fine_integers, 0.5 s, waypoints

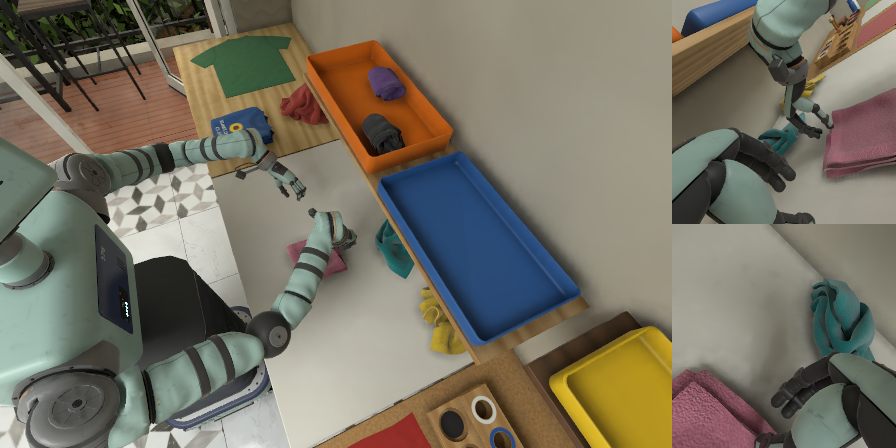R 592 34 822, -28 8 -96, 96 1 -28, 25, tips 12 21 105, 18 58 106, 3 58 105. L 513 212 903, 12 -24 -96, -68 68 -25, 30, tips 12 -18 104, 18 -61 105, 3 -61 105. Base. Camera 405 -358 1696, 21 46 -86, 92 -39 1
59199,3406,82213,-20378,-20280,2058,2494,1239,2064,10468,1791,5808,10572,316,5830,10537,51284,21193,90275,-11683,28687,-4246,3041,1226,-1780,10417,1814,-6078,10506,323,-6085,10515,0,0,0

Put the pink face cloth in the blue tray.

61157,3450,84143,-21005,-21029,679,2736,1241,1980,10469,1790,5890,10572,319,5846,10534,51282,21182,90281,-11682,28686,-4247,3059,1239,-1754,10419,1810,-6019,10503,328,-6046,10511,3,4,2
